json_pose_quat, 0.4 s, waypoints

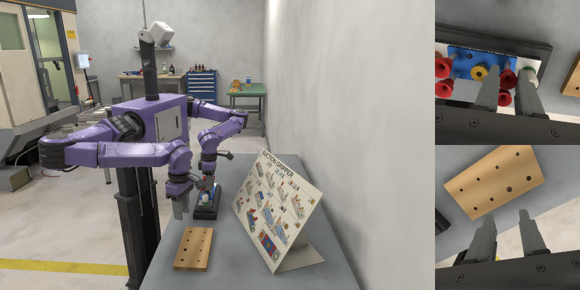R 390 -330 162, 0 0 -100, 1 -100 0, 33. L 354 -50 119, 0 0 -100, 33 -94 0, 24. Base. Camera 854 -1002 689, -41 85 -34, 90 43 -2
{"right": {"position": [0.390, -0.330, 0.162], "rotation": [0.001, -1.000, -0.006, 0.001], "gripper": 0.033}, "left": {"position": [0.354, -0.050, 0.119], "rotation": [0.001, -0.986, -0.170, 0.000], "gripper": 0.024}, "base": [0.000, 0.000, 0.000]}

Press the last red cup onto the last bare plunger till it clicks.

{"left": {"position": [0.353, -0.050, 0.108], "gripper": 0.014}, "base": [0.000, 0.000, -0.001]}
